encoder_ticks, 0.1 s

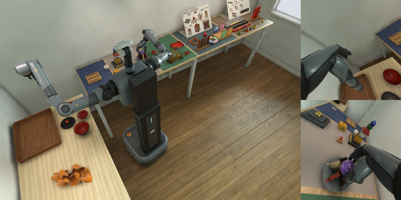R joints 26 65 -5 79 98 -90 -63, 559 -452 102, 0 -1 -100, 39 92 0, 52, tips 16 11 123, 27 80 125, 6 79 125, -14 43 56. L joints -13 93 55 93 95 -95 3, 432 568 417, 0 0 -100, -100 0 0, 96, tips 17 13 122, 29 -106 123, 6 -107 125, -18 -107 121. Torso joints 596. Base. Camera -844 461 1300, 52 -36 -78, -62 -78 -5
2348,2787,1990,2945,3160,1029,1333,52,16,11,123,27,80,125,6,79,125,-14,43,56,1902,3112,2670,3102,3131,967,2081,96,17,13,122,29,-106,123,6,-107,125,-18,-107,121,596,0,0,2048

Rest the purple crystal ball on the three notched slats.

2348,2788,1991,2945,3161,1028,1333,72,17,0,123,28,93,125,6,91,125,-14,42,61,1902,3112,2670,3102,3131,966,2081,96,17,13,122,29,-106,124,6,-107,125,-18,-107,121,596,0,0,2048
